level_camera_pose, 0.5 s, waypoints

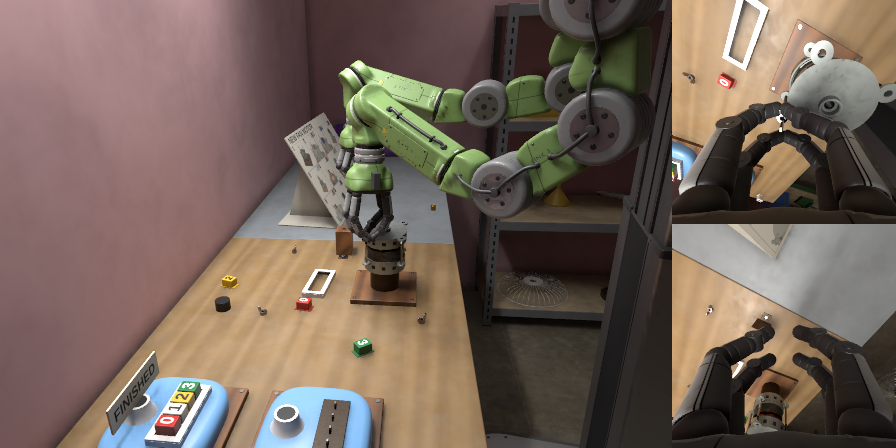R 47 389 1264, 0 100 0, 94 0 35, 19, tips 19 -17 146, 18 18 146, -18 18 147, -18 -18 147. L 51 411 964, -4 99 -11, 96 7 26, 0, tips 19 2 143, 18 -9 145, -18 -4 145, -18 4 145. Base. Camera 563, -1 37 93, 100 4 0
R512597566500600500594500535019t500500500i500500500m500500500r500500500 L513603491496599489596507526000t500500500i500500500m500500500r500500500 B500500500

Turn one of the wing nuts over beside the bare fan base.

Ri500501500 L513605491497599488596506526001t500466473i500554439m500550445r500451446
